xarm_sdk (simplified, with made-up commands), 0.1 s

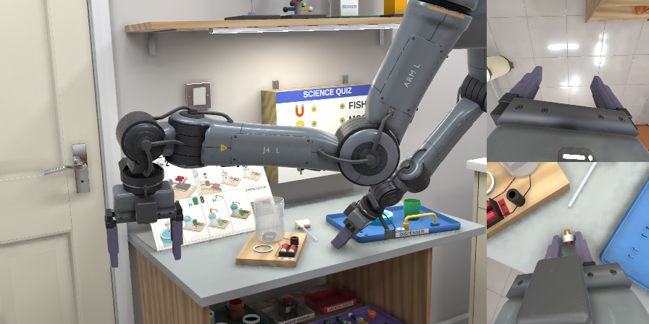R 378 -352 19, 63 -11 -77, -18 -98 0, 30. L 526 394 229, 11 -12 -99, -78 -63 -1, 94. Base. Camera -10 1195 570, 39 -90 -20, -92 -39 -4
right.set_servo_cartesian([377.9, -352.2, 19.2, -179.7, -39.8, -10.3])
right.set_gripper_position(267)
left.set_servo_cartesian([526.0, 394.1, 229.0, -179.2, -9.4, -51.0])
left.set_gripper_position(850)
base.move(0.0, 0.0, 0.0)

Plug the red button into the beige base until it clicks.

right.set_servo_cartesian([378.0, -352.3, 19.9, -179.8, -39.7, -10.3])
right.set_gripper_position(0)
left.set_servo_cartesian([526.0, 394.0, 229.0, -179.2, -9.4, -51.1])
base.move(0.1, 0.1, 0.0)
